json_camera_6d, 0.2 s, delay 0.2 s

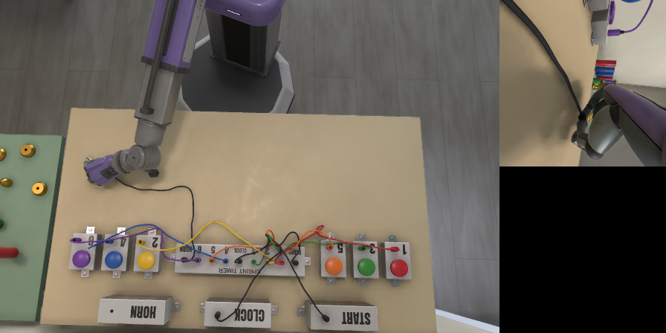R -457 -4 1139, -56 -34 75, -67 72 -18, 0, tips 18 34 104, 19 57 103, 6 35 83, -8 31 75, -17 31 67. Base. Camera 1120, 0 -23 -97
{"arm": {"position": [-0.457, -0.004, 1.139], "rotation": [0.485, 0.605, 0.632, -0.671, 0.721, -0.175], "gripper": 0.000, "thumb": [0.018, 0.034, 0.104], "index": [0.019, 0.057, 0.103], "middle": [0.006, 0.035, 0.083], "ring": [-0.008, 0.031, 0.075], "little": [-0.017, 0.031, 0.067]}, "base": [0.000, 0.000, 0.000]}

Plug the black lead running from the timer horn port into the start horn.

{"arm": {"position": [-0.456, -0.003, 1.113], "rotation": [0.484, 0.604, 0.633, -0.670, 0.721, -0.175], "gripper": 0.000, "thumb": [0.018, 0.046, 0.096], "index": [0.021, 0.046, 0.095], "middle": [0.007, 0.032, 0.076], "ring": [-0.008, 0.029, 0.069], "little": [-0.015, 0.029, 0.060]}, "base": [0.000, 0.000, 0.000]}
